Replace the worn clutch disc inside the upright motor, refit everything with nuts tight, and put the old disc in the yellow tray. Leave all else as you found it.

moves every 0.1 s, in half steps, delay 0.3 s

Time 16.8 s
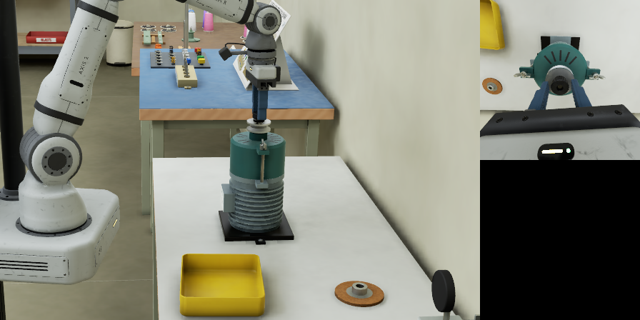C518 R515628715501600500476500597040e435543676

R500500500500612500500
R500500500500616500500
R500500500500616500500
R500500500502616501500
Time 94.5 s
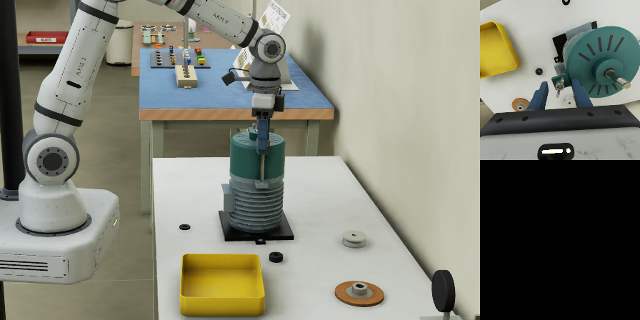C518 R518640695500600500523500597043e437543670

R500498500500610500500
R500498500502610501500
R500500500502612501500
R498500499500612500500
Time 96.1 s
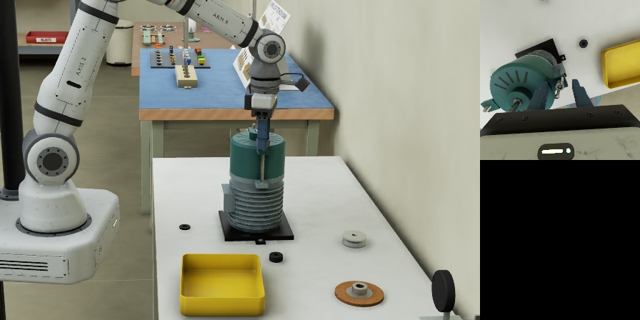C518 R518640695500600500477500403042e437543670

hold
hold
hold
hold
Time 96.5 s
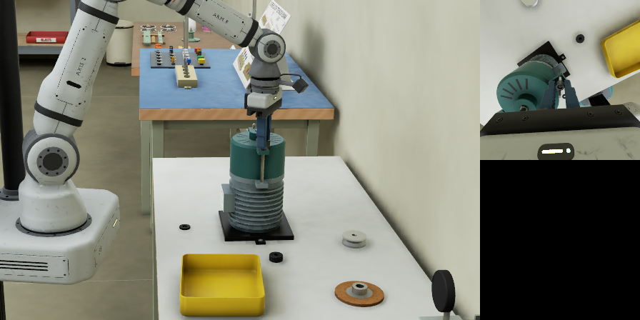C518 R518640695500600500464500407015e437543670

R498500499500458500500
R498500499500416500500
R498498499500396500500
R498498499500396500500
R498498499500394500500
R498498499500394500500
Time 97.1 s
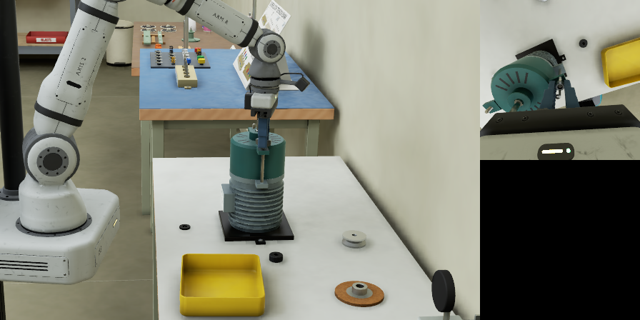C518 R518640695500600500492500400015e437543670

R498498499500394500500
R498496499500394500500
R498496499500394500500
R498496499498394499500
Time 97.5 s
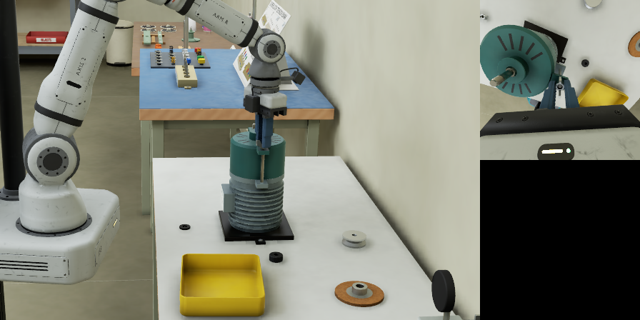C518 R518640695500600500562500421015e437543670

R498496499498394499500
R498494499500402500500
R498494499500436500500
hold
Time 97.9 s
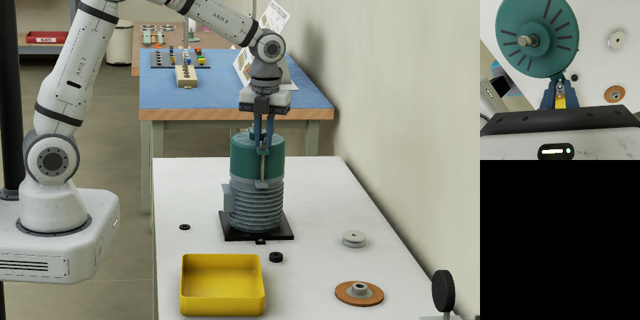C518 R518640695500600500599500485015e437543670

R500498500
hold
R500496500
R500476500
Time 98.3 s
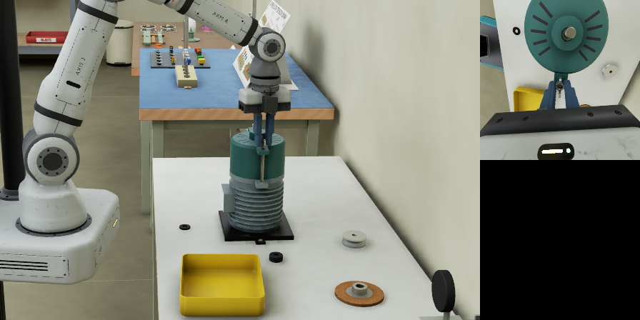C518 R518639695500600500595500532015e437542670

R499456496
R491452479500506500500
R483464458500512500500
R474494432500518500500
R468524416500524500500
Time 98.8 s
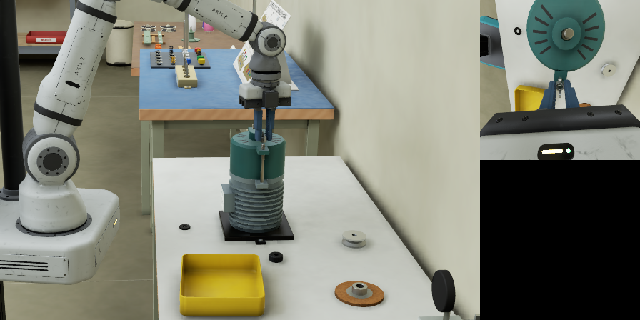C518 R518635694500600500595500532015e435542669

R469558418500528500500
R475580433500530500500
R485600458498532501500
R493608481498534501500
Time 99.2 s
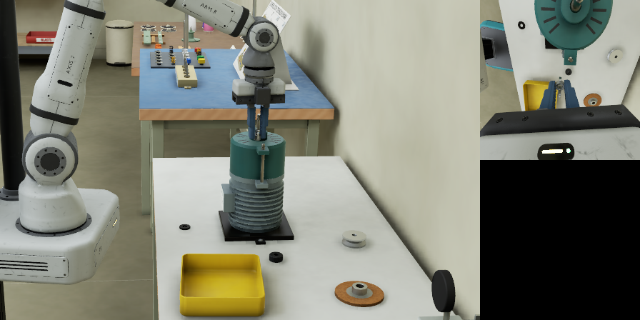C518 R512635680500600501599500517015e428539664

R499614496500534500500
R500614500501534498500
R500612500501532498500
R500612500500530500500
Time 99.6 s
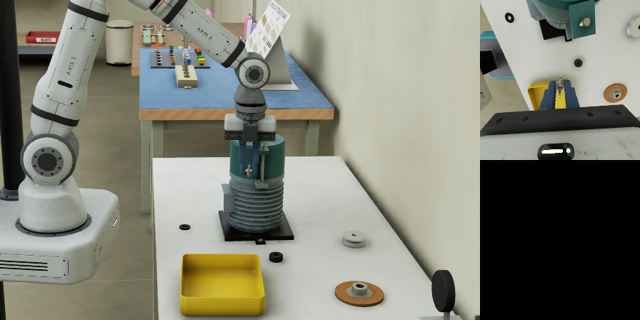C518 R509653672500600500600500497015e434541663

R500612500500528500500
R500610500500526500500
R498594499500518500500
R500574500500510500500
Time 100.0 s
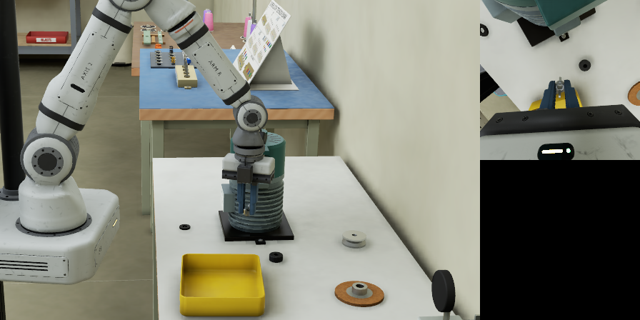C518 R509676672500600500597500474015e449547665

R500548500
R500526500501502498500
R498510499
hold
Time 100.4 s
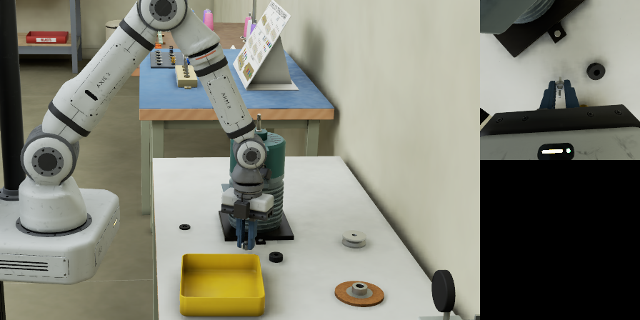C518 R509696672499600500592501461015e464557666

hold
R500502500499500502515
hold
hold
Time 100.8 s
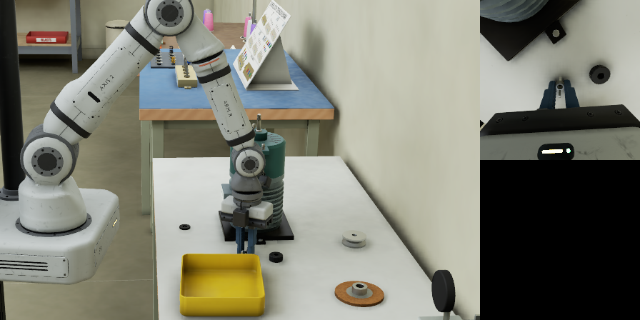C518 R509700672500600500592500460015e466559667

hold
hold
hold
hold
R500500500
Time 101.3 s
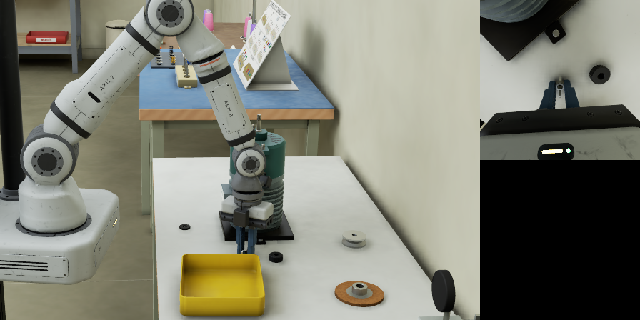C518 R509700672500600500592500460015e466559667

hold
hold
R500486500
R500464500
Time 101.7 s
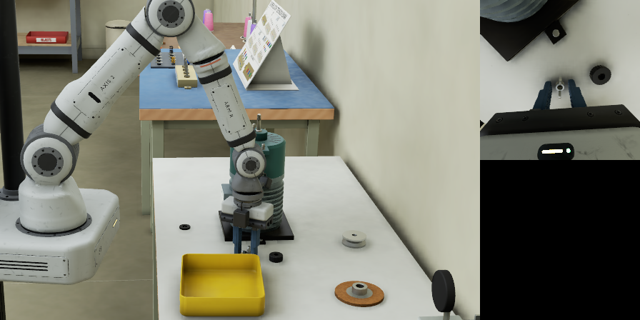C518 R509700672500600500592500460030e466559667

R500434500500500500529
R498408499
R500392500500502500500
R500388500500506500500
R501388504500514500500
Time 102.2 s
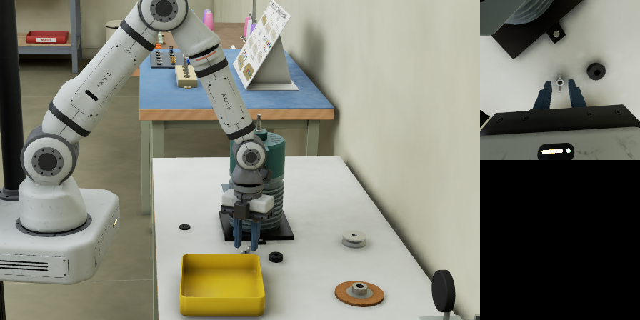C518 R509693672500600500592500460030e461555666

R500388508500524500500
R502388515500534500500
R502390523500542500500
R505394533499546502500
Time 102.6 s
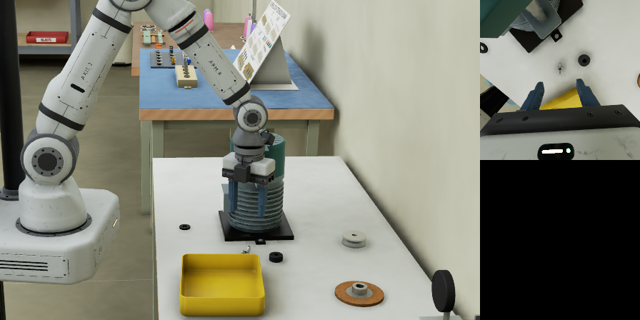C518 R510670672500600500590500455059e445545664

R507396541499546502500
R508402552502548501500
R509408565502548501500
R510418576500548500500
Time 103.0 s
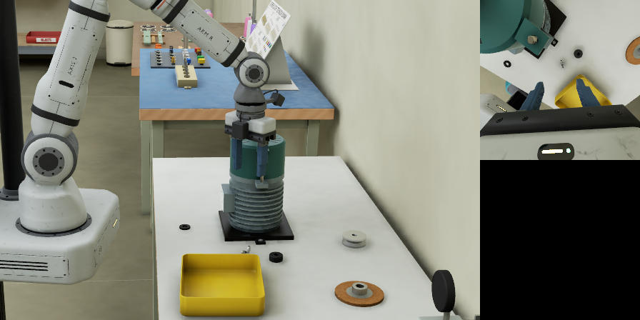C518 R510647677500600500574500432059e431540664

R513430585500548500500
R513444593502546501500
R515462600502540501500
R515486594500534500500
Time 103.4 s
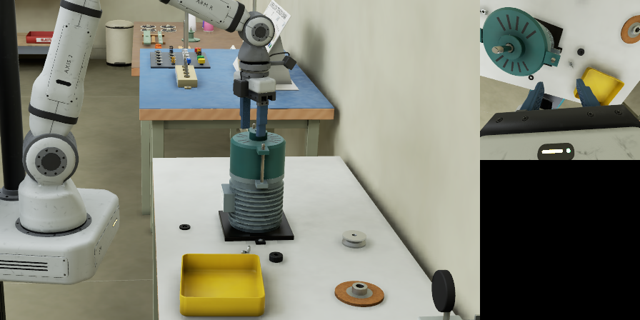C518 R512626692500600500543499410059e427539667

R512512574500526500500
R506542545502516501500
R503574520
R501586504502502501500
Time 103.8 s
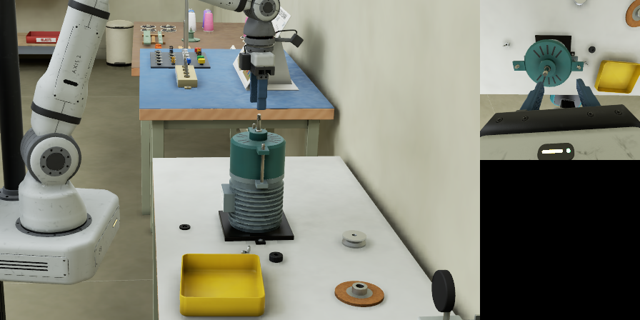C518 R515620709500600499519499402059e432541672

R500580500
R500560500
R501538498
R501518498500500500474
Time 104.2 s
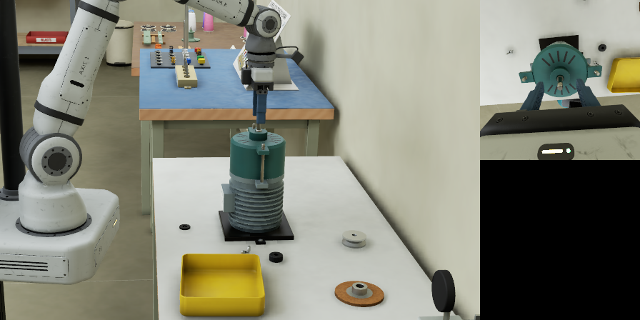C518 R516632715500600500512500401059e437543676

hold
hold
hold
hold
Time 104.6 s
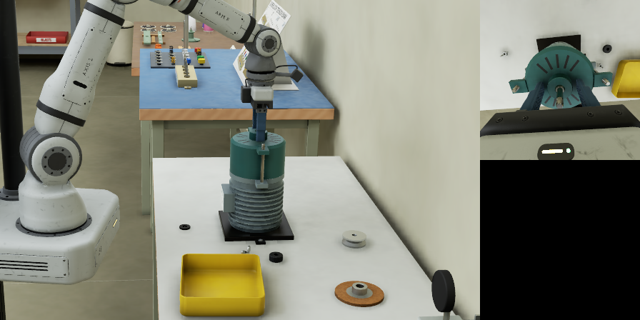C518 R516641715500600500511500401055e440545678

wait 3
R500482500
R500464500
R500444500
R498428499501500498500
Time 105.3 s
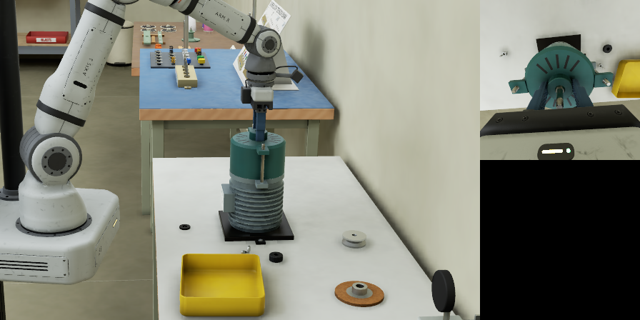C518 R516642715500600500511500401044e440545678

R498408499
R500392500
R500384500
R500386500
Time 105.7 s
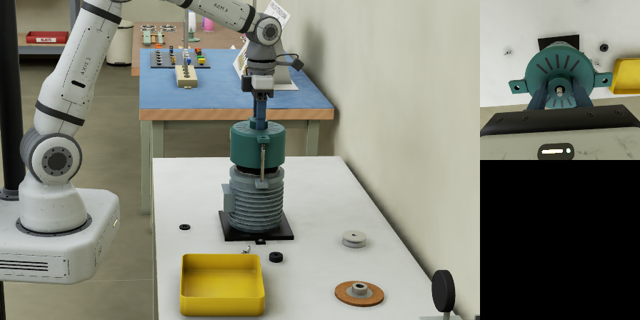C518 R516633715500600500511500401044e437543676

R506400502
R517418507
R545444517500502500500
R576464526
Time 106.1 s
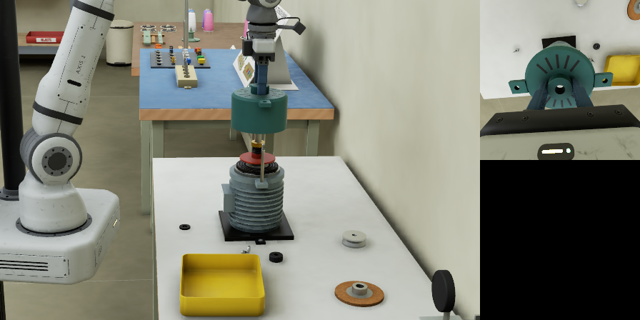C518 R516610715500600500511500401044e433542674

R597492532500502500500
R602516535500504500500
R595540533501504498500
R587556531501504498500
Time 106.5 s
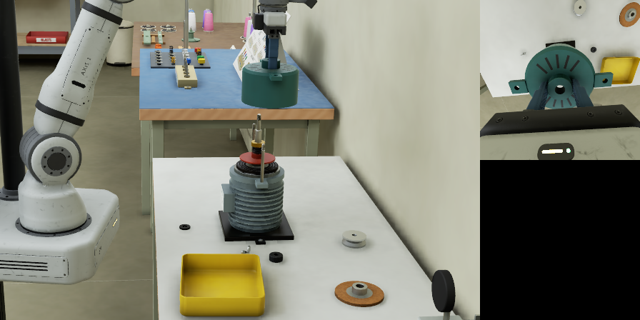C518 R524598718500600500510500401044e441545678

R578572526501504498500
R568582524501504498500
R557590520500504500500
R547594518500504500500
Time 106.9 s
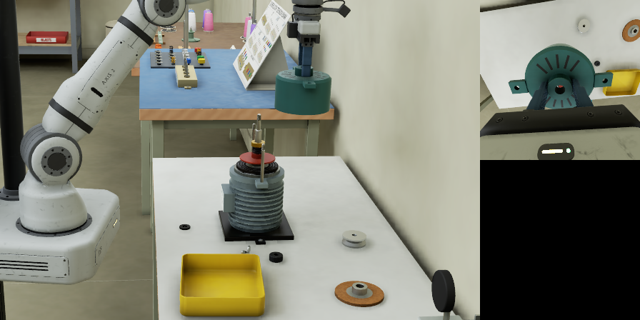C518 R544605725500600500508500400044e461559686

R540600513500506500500
R532602511
R524604509501504498500
R521606508501504498500
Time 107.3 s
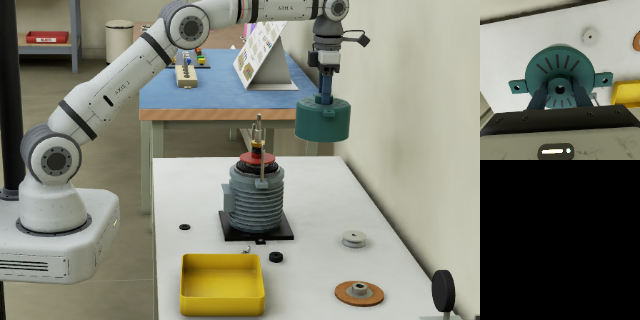C518 R557624730499600500505500400044e473572691

R515606504500504500500
R510606503500504500500
R506606502500504500500
R502602501
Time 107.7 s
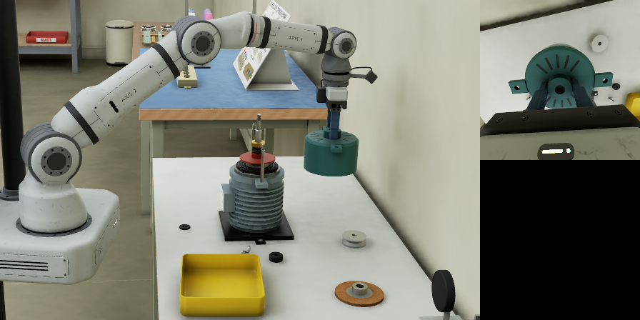C518 R564650732500600500501500400044e480582694

R500584500500502500500
R498562499
R498530499
R498514499500500500515
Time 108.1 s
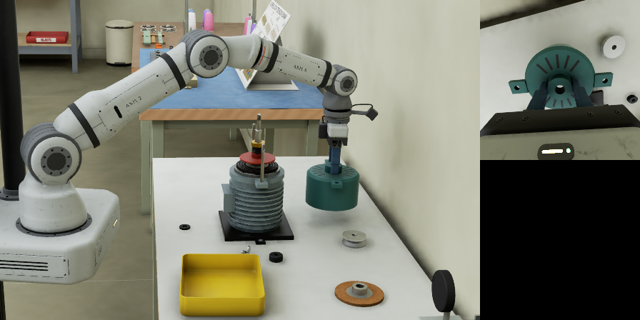C518 R565673732500600500499500400044e484589695

hold
hold
hold
hold
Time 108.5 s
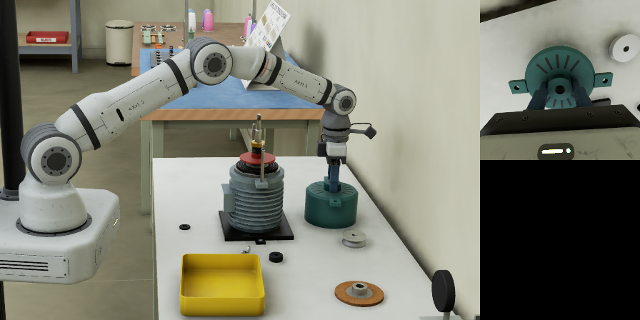C518 R565680732500600500498500400044e485591696

hold
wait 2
R500476500500500500489
R498452499
R488426497501498504500
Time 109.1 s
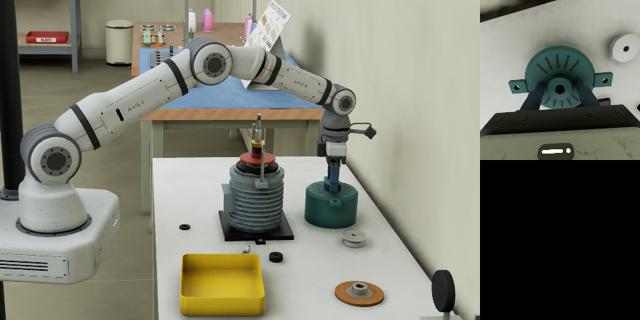C518 R565680732500600500498500400059e485591696

R476416491499498510500
R460410487500496515500
R447412483499496518500
R439416481500494521500
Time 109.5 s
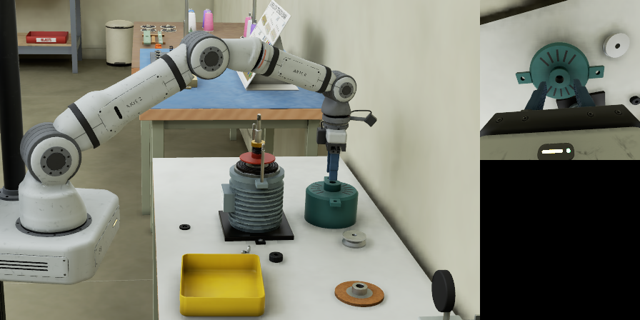C518 R563667732497600500499500400048e482586694

R436422478500494523500
R432426476500494523500
R429426478498494522500
R427428477498494522500
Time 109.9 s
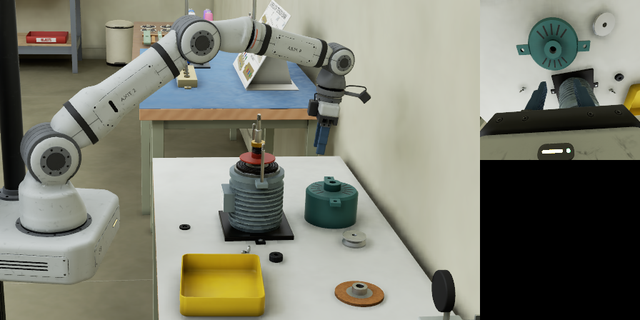C518 R553651728486599500502500400048e478578692

R426430475498494522500
R424434474498494522500
R422436474498494522500
R422442474498496520500
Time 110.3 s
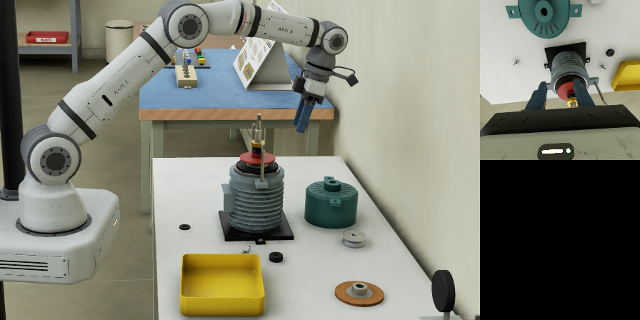C518 R538636723471596498506500400048e471569689

R424450474499496516500
R440472479499496512500
R458494486498498508500
R479506492
